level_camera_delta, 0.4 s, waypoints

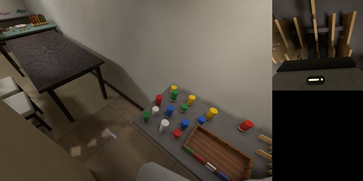R 836 750 138, 1 100 0, -66 0 -76, 13. Base. Camera 773, 0 71 71, 100 0 0

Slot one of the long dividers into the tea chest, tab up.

R500499500500500500487
